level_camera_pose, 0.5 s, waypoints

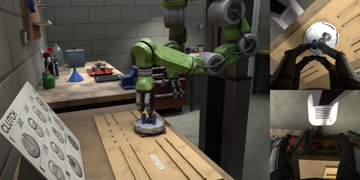R 197 374 1285, 0 100 0, 38 0 -93, 126, tips 18 -74 147, 18 74 147, -18 74 147, -18 -74 147. L 34 337 923, 0 100 0, -35 0 -94, 14, tips 19 14 146, 18 -16 147, -18 -6 144, -18 6 143. Base. Camera 430, -1 26 97, 100 4 0
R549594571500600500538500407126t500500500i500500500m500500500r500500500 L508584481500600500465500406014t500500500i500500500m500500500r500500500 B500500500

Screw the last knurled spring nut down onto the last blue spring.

L512584484500600500401500487000t500492497i500514495m500505498r500495498
